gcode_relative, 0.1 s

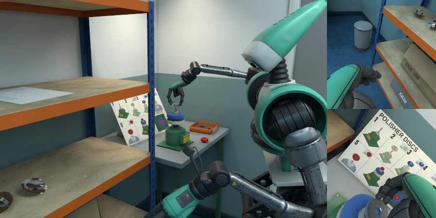R 508 -435 243, 0 0 -100, 96 -28 0, 39, tips 15 18 124, 24 72 125, 6 72 125, -10 43 56, -22 42 51. L 416 303 76, 53 -47 -71, -53 -83 16, 96, tips 15 12 123, 21 -106 124, 4 -106 125, -13 -107 122, -28 -104 102. Base. Camera 247 1007 569, 22 -95 -24, -97 -22 0

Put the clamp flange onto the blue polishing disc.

T1 G91 G1 X0.3 Y-0.9 Z-2.5 A0.0 B0.0 C0.0 S23.9
T1 M100 (thumb) 0.0 -1.9 0.0
T1 M100 (middle) 0.0 1.0 0.2
